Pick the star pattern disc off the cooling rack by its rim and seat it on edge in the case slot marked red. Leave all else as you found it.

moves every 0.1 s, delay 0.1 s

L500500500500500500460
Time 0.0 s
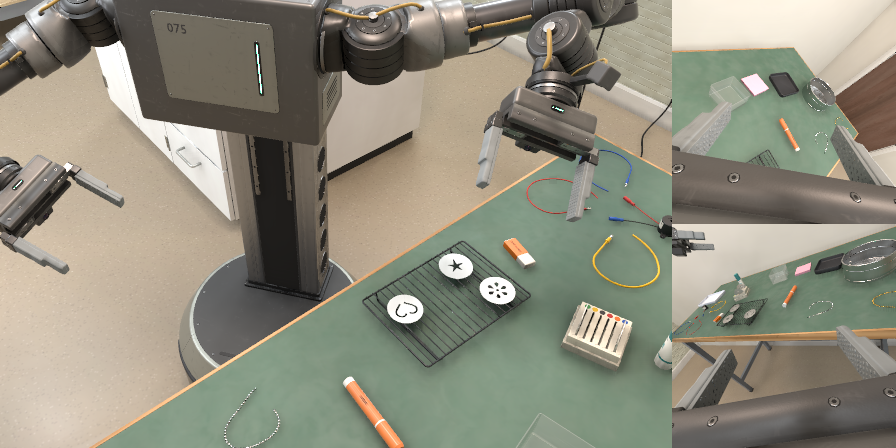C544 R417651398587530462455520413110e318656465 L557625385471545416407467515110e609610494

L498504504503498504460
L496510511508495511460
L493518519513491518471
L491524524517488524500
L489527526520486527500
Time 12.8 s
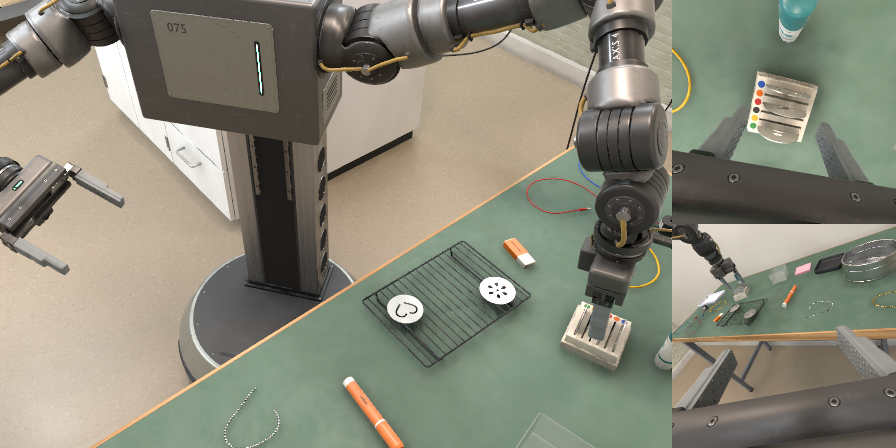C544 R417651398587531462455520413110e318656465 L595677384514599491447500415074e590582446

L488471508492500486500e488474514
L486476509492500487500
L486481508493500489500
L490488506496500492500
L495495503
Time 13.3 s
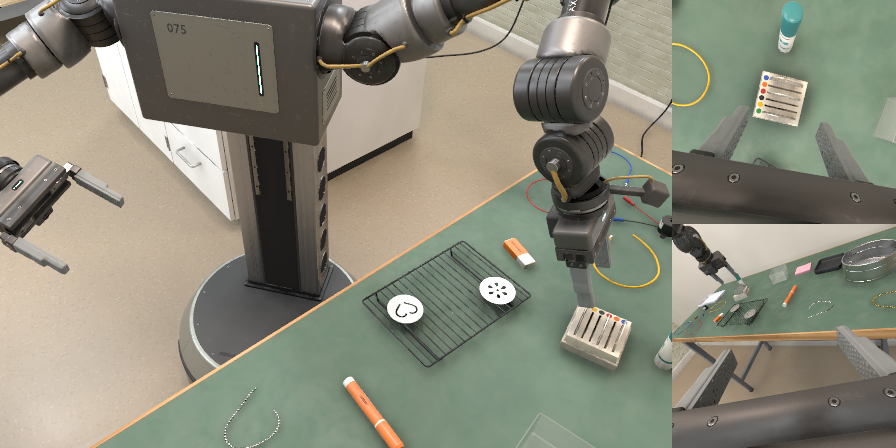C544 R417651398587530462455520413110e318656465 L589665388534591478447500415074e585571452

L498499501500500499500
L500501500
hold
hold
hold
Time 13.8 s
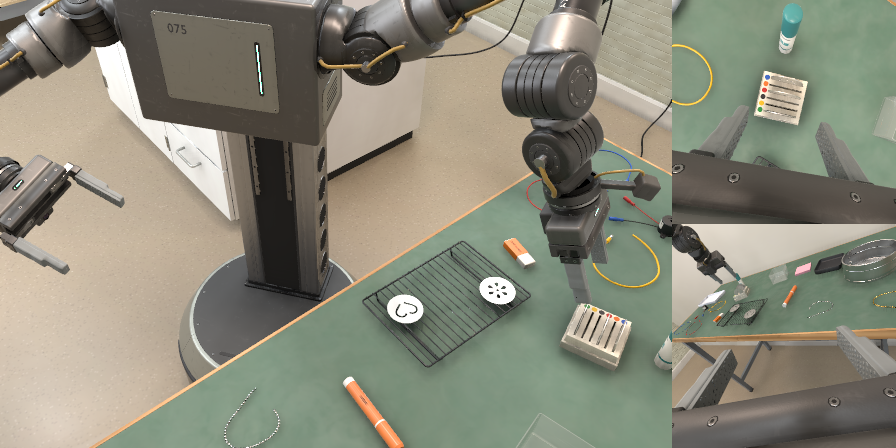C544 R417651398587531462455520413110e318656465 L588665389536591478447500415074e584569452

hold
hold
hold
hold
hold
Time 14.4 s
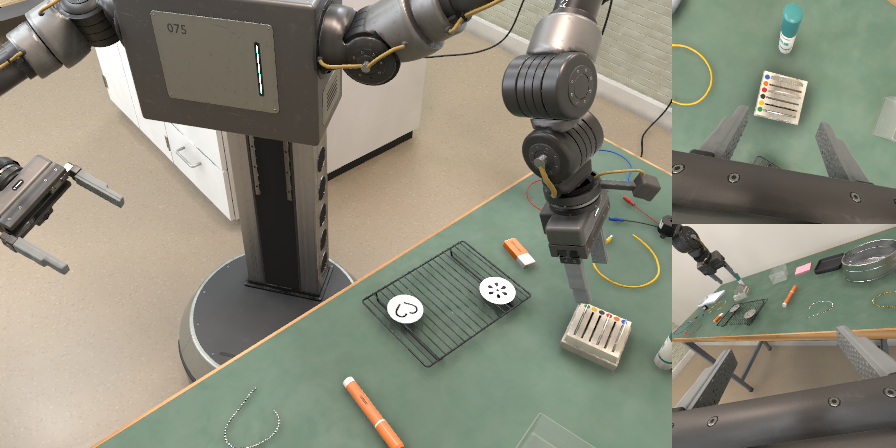C544 R417651398587531462455520413110e318656465 L588665389536591478447500415074e584569452

done
